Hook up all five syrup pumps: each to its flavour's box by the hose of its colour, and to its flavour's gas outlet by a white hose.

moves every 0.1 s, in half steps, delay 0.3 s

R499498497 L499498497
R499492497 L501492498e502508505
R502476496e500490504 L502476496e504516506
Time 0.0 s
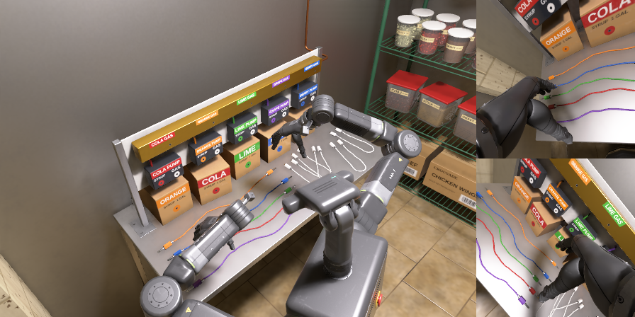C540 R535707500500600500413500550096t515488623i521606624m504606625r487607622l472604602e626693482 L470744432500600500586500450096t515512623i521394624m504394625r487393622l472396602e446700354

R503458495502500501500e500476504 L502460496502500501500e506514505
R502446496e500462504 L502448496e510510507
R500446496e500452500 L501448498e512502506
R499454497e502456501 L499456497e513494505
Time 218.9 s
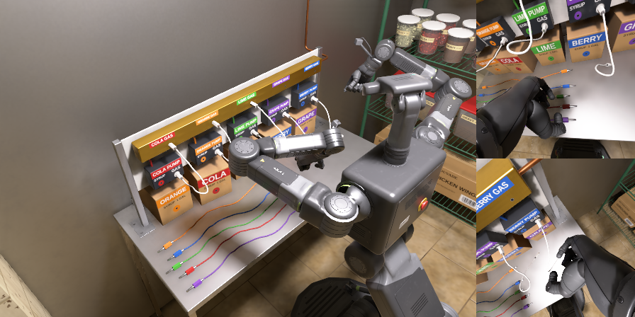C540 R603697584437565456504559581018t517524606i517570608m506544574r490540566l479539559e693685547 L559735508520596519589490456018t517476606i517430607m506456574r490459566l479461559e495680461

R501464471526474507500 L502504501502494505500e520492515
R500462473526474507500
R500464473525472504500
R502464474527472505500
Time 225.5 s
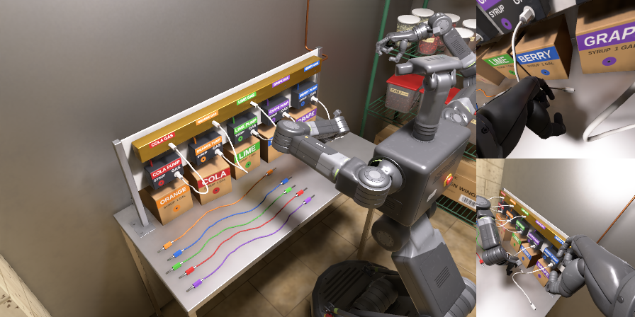C540 R636663584454588488413459529018t517524606i517570608m506544574r490540566l479539559e729686566 L568760566508597523594500467018t517476606i517430607m506456574r490459566l479461559e533689496

L494498504
hold
L499498497
hold
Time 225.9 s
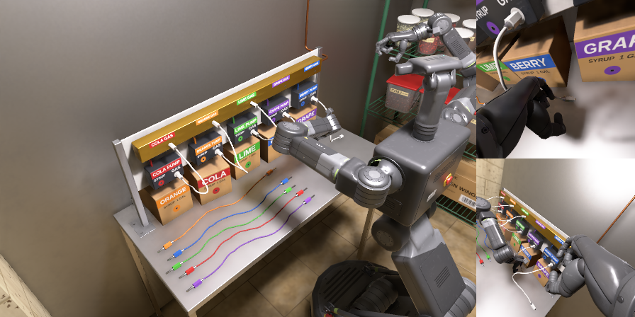C540 R636663584454588488413459529018t517524606i517570608m506544574r490540566l479539559e729686566 L563762572508597523594500467018t517476606i517430607m506456574r490459566l479461559e533690497

hold
L499502502495504504500
L499504506492506507500
L497504510490508511500
L497502510489510512500
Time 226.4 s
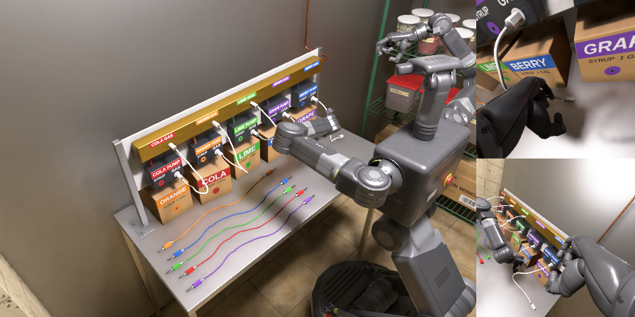C540 R636663584454588488413459529018t517524606i517570608m506544574r490540566l479539559e729686566 L563762572508597523594500467018t517476606i517430607m506456574r490459566l479461559e533690497

L498502508488510514500
L499502506489510512500
L499502506489510512500e520506515
L499502506489510512500e516520513
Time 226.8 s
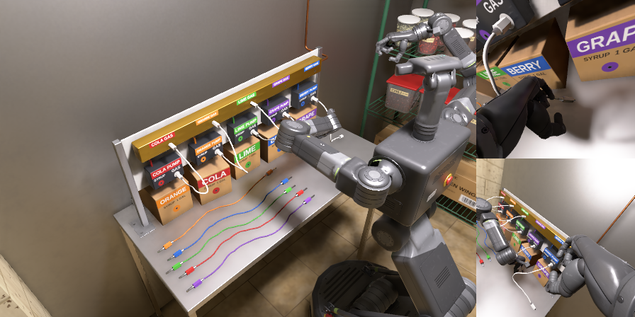C540 R636663584454588488413459529018t517524606i517570608m506544574r490540566l479539559e729686566 L562763574502599516592504462018t517476606i517430607m506456574r490459566l479461559e536690499

L499504506489508512500e513528509
L500504504489508512500e515530510
L497502505489510512500e515528510
L499504506489510512500e514530507
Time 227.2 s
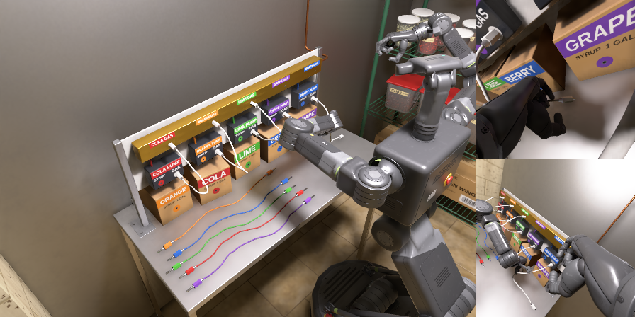C540 R636663584454588488413459529018t517524606i517570608m506544574r490540566l479539559e729686566 L562764576494599508589509454018t517476606i517430607m506456574r490459566l479461559e540691502

L499506506488510514500e518530509
L498504508489508512500e520528510
L498504508490508511500e518524509
L499502506493506510500e515516506
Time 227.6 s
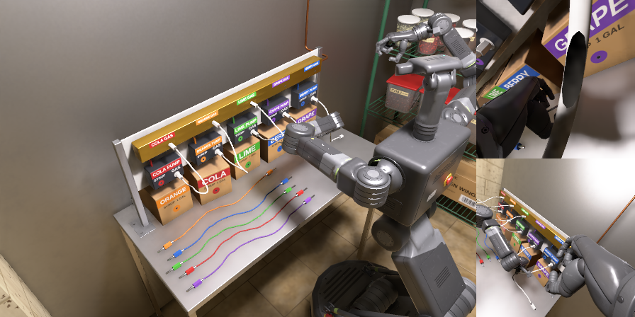C540 R636663584454588488413459529018t517524606i517570608m506544574r490540566l479539559e729686566 L561765577485599500584513448018t517476606i517430607m506456574r490459566l479461559e542698504

L499502502
L498500499
L499500497500500500500
L499498497
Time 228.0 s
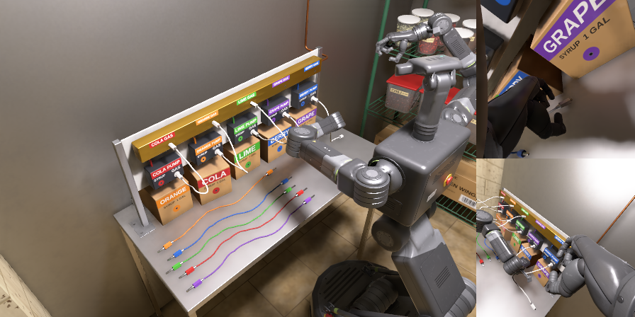C540 R636663584454588488413459529018t517524606i517570608m506544574r490540566l479539559e729686567 L561766579478597494580515442018t517476606i517430607m506456574r490459566l479461559e545702505

hold
L494500499500504500500
L486502502500510500500e487508491
L481506502502516501500e479516485
L484510501501520503500e480524483
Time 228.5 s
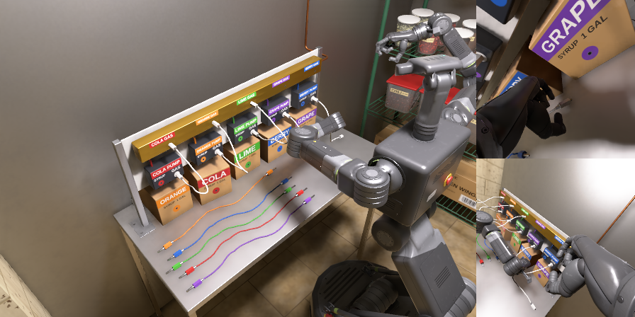C540 R636663584454588488413459529018t517524606i517570608m506544574r490540566l479539559e729686566 L561766579476597493580516442018t517476606i517430607m506456574r490459566l479461559e546703505

L487514500503520504500e481530481
L487522498504516502500e486532484
L490528497502512501500e491526486
L494530499
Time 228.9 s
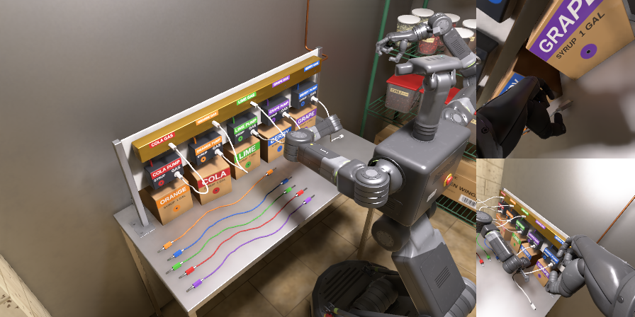C540 R636663584454588488413459529018t517524606i517570608m506544574r490540566l479539559e729686567 L558768580475597496574517435018t517476606i517430607m506456574r490459566l479461559e542706502

L494524499
L496512498
hold
hold
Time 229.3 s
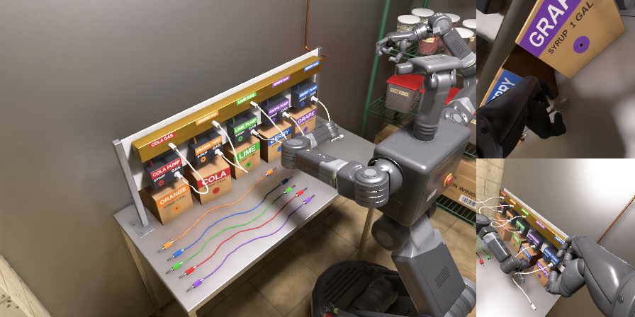C540 R636663584454588488413459529018t517524606i517570608m506544574r490540566l479539559e729686566 L556773580473596499567518428018t517476606i517430607m506456574r490459566l479461559e540711499

Lt500497500i500502501
Lt500495500i500504500
Li500505500
Li500505500
Lt500498500i500505500
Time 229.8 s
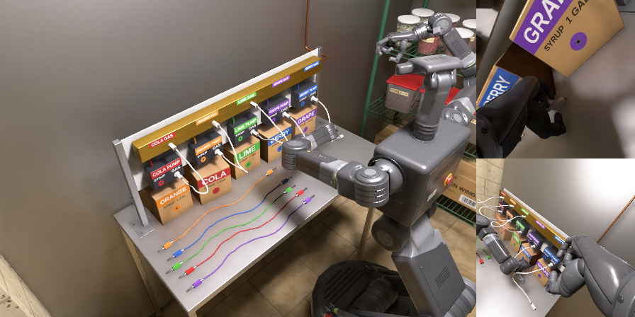C540 R636663584454588488413459529018t517524606i517570608m506544574r490540566l479539559e729686566 L556775580473596500566519428017t517476606i517431608m506456574r490459566l479461559e540712499

Li501505500
Lt501498500i501505500
Lt501497500i501505500
Lt500496500i500505500
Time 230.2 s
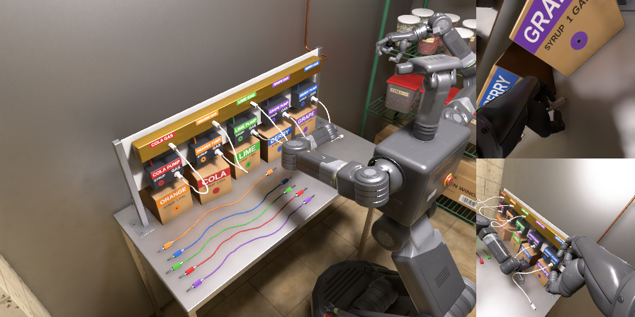C540 R636663584454588488413459529018t517524606i517570608m506544574r490540566l479539559e729686566 L555775580473596499567519428009t517471606i518437608m506457574r490459566l479461559e540712499

Lt500500499i500501499
Lt500497498i500504498m500500499r500500499l500500499
Lt500494497i501505497m500500497r500500497l500500497
Li501506498
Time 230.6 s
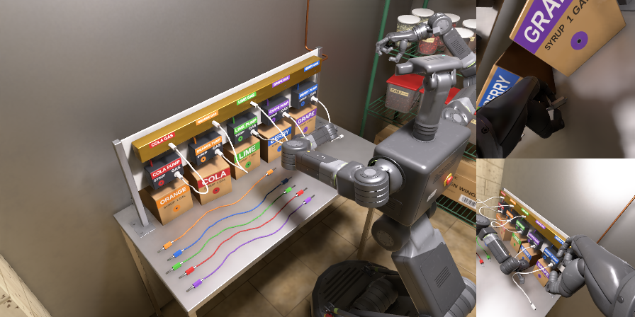C540 R636663584454588488413459529018t517524606i517570608m506544574r490540566l479539559e729686566 L555775580473596499567518428004t518468607i519442608m506457574r490459566l479461559e540712499

Lm500500497r500500497l501499497
L499498497501500498500t500498500i500502500m500500497r500500497
L503500495506492492500m500500497l500499498
L504502493510486485500t500499501i500500501m500500497r500499497l500500498
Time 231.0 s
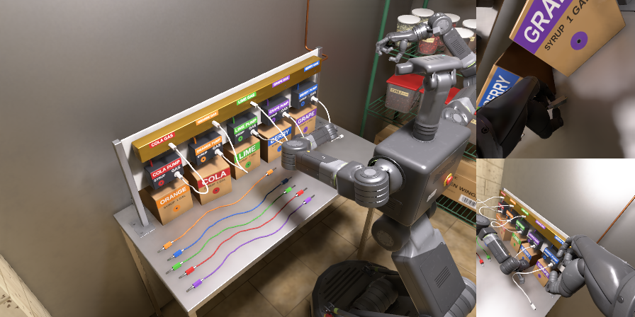C540 R636663584454588488413459529018t517524606i517570608m506544574r490540566l479539559e729686566 L555775580473596499567518428000t518465605i519446606m506456572r490459563l479461557e540712499

L505504491512482481500i500501500m500500497l500500498
L505504491512482481500t500498500
L506504492512480481500t500497501i500503501m500500507r500501507l500501506
L506506492512480481500t500496501
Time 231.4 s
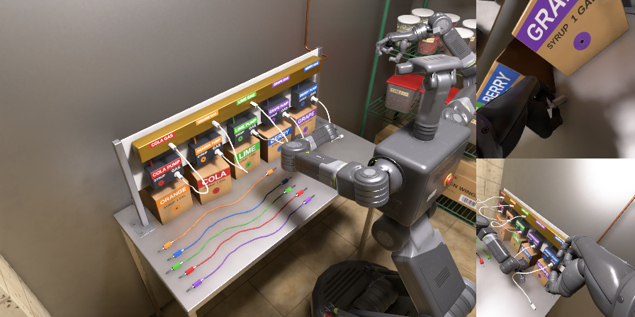C540 R636663584454588488413459529018t517524606i517570608m506544574r490540566l479539559e729686566 L556775580478598502571517432000t518463605i519448606m507456568r490459560l479460554e539713498

L506504492512482481500t500496501i500503500
L505504491514482482500t500495500i501503499e494512490
L505504491514482482500t500494499
L505506491512482481500
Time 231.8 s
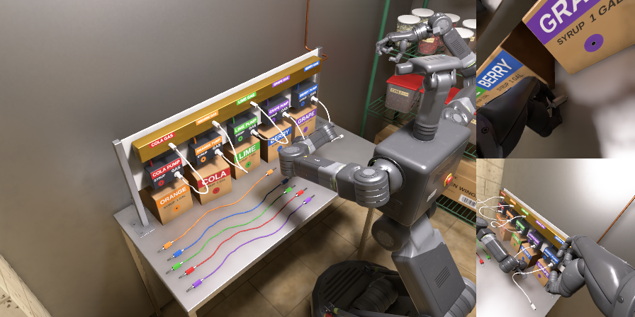C540 R636663584454588488413459529018t517524606i517570608m506544574r490540566l479539559e729686566 L558777579489599507581513442000t517462606i519449608m507457570r490460563l478461557e538717496

L507506490512482481500t500494499
L507506490511482483500t501498498i500503498
L504506493505490489500t501496497i500505496m500500499r500500499l501500499
Lt502494496i501508495m500500497r500500497l501500497
